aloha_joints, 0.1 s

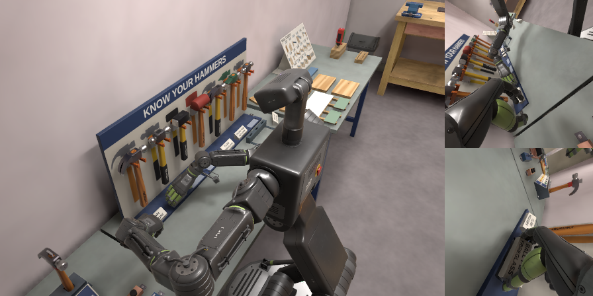R joints 33 11 -49 86 41 -56 -58, 506 48 38, 49 0 -87, -4 100 -2, 95, tips 15 -11 123, 21 99 125, 4 98 125, -13 98 122, -28 89 109. L joints 48 98 -62 113 128 -52 -99, 358 372 199, 34 0 -94, 0 100 0, 29, tips 15 -25 124, 24 -69 125, 6 -69 125, -9 -40 66, -21 -39 59. Torso joints 445. Base. Camera -265 850 1186, 43 -66 -62, -85 -53 -2
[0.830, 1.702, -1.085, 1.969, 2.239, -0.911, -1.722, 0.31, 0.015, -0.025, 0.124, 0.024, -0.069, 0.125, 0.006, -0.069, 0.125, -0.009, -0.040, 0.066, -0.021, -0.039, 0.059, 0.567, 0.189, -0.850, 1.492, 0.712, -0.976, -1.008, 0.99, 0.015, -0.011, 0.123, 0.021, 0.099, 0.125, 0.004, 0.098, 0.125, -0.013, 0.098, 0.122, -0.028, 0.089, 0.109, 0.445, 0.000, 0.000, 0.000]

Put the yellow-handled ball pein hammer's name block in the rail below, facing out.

[0.830, 1.702, -1.085, 1.968, 2.238, -0.912, -1.721, 0.31, 0.015, -0.024, 0.124, 0.024, -0.069, 0.125, 0.006, -0.070, 0.125, -0.009, -0.040, 0.066, -0.021, -0.039, 0.059, 0.540, 0.198, -0.859, 1.501, 0.676, -0.920, -1.022, 0.83, 0.014, 0.022, 0.127, 0.021, 0.078, 0.126, 0.004, 0.086, 0.125, -0.012, 0.094, 0.122, -0.028, 0.089, 0.109, 0.445, 0.000, 0.000, 0.000]
